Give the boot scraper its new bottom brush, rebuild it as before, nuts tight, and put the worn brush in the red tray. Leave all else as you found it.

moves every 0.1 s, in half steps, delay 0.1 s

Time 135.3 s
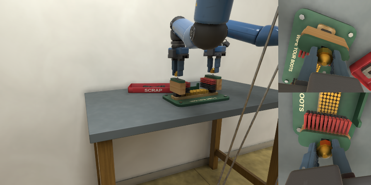C512 R597525478500600500437500578027e640482413 L546525461500600500452500588027e550482382

hold
hold
R502504501 L500504500
R502510501 L500510500
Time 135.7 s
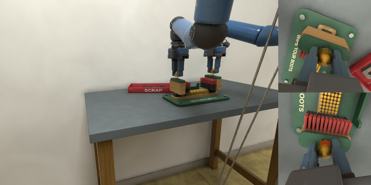C512 R597526478500600500437500578027e640482412 L546526461500600500452500588027e550482382

R500510500 L500510500
R500508500 L500508500
R500504500
R500502500500500500500 L500502500
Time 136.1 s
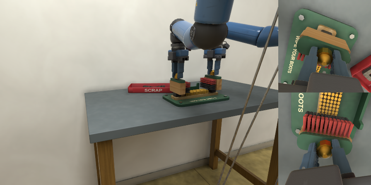C512 R597528478500600500437500578027e640482412 L546528461500600500452500588027e550482382

hold
hold
R500502500500546500500 L500502500500546500500
R500502500500592500500 L500502500500592500500
R500502500500610500500 L500502500500608500500
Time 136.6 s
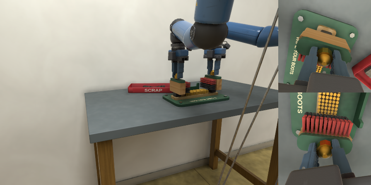C512 R597528478500600500457500590027e640482412 L546528461500600500474500597027e550482382

R500500500500612500500 L500502500500610500500
R500500500500610500500 L500502500500612500500
R500500500500610500500 L500502500500612500500
R500500500500610500500 L500502500500612500500
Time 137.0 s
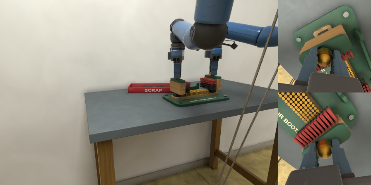C512 R597528478500600500539500592027e640482412 L546528461500600500554500584027e550482382

R500500500500610500500 L500500500500612500500
R500500500500610500500 L501500498500610500500
R500500500500610500500 L501500498500610500500
R500500500500610500500 L501500498500610500500
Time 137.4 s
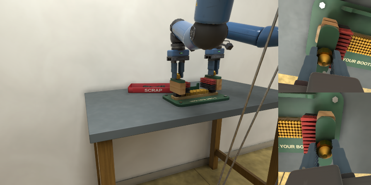C512 R597528478500600500594500533027e641482412 L546528461500600500599500516027e550482382

R500500500500610500500 L501500498500610500500
R500500500500610500500 L500500500500610500500
R500500500500610500500 L500500500500610500500
R500500500500610500500 L500500500500610500500
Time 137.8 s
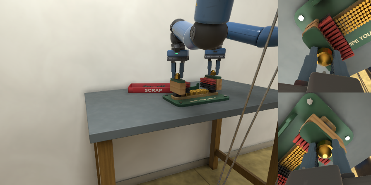C512 R597528478500600500588500452027e641482412 L546528461500600500578500437027e550482382

R500500500500610500500 L500500500500610500500
R500500500500608500500 L498500499500610500500
R500500500500610500500 L498500499500610500500
R500500500500610500500 L498500499500608500500
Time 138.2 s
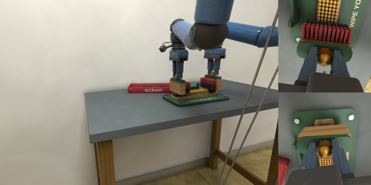C512 R597528478500600500523500403027e640482412 L546528461500600500505500400027e550482382

R500500500500608500500 L498500499500608500500
R500500500500608500500 L500500500500608500500
R500500500500600500510 L500500500500600500510
R500500500500562500500 L500500500500562500500
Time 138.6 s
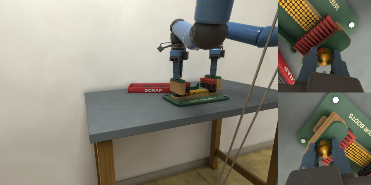C512 R597528478500600500445500417027e640482412 L546528461500600500431500428027e550482382

R500500500500522500500 L500500500500522500500
hold
hold
hold
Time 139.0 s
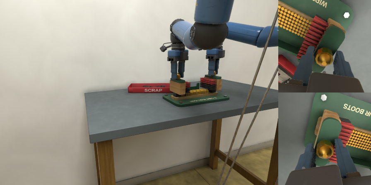C512 R597528478500600500430500428037e640482412 L546528461500600500419500442037e550482382

hold
hold
R500500500500454500500 L500500500500454500500
R500500500500406500500 L500500500500406500500
R500498500500392500500 L500498500500392500500
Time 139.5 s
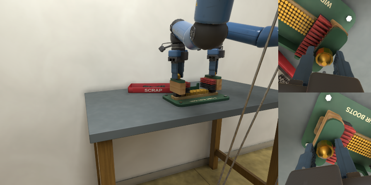C512 R597528478500600500459500409037e640482412 L546528461500600500444500417037e550482382

R500498500500392500500 L500498500500392500500
R500500500500390500500 L500500500500390500500
R500500500500390500500 L500500500500390500500
R501500498500390500500 L501500498500390500500
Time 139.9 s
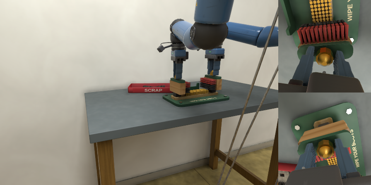C512 R597528478500600500540500408037e640482412 L546528461500600500523500403037e550482382

R501500498500390500500 L501500498500390500500
R500498500500390500500 L500498500500390500500
R500498500500390500500 L500498500500390500500
R500500500500392500500 L500500500500392500500
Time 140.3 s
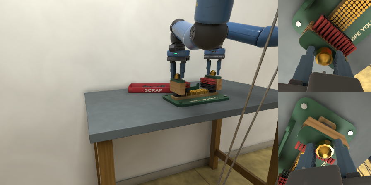C512 R597528478500600500595500468037e641482412 L546528461500600500588500452037e550482382

R500500500500392500500 L500500500500390500500
R500500500500390500500 L500500500500390500500
R500498500500390500500 L500498500500390500500
R500498500500390500500 L500498500500392500500
